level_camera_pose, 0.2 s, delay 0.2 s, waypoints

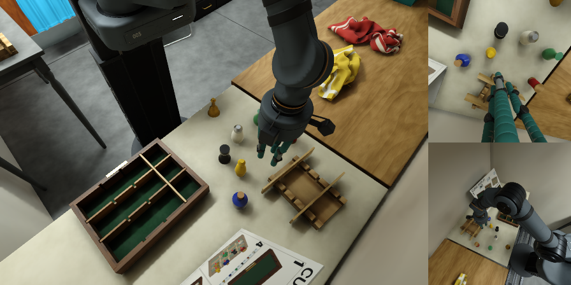R 128 564 317, -1 100 0, -39 0 92, 29. Base. Camera 672, -3 84 54, 100 3 0
R532641329499600500461500592029 B500500500

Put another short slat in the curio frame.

R549648330500600500439500579029
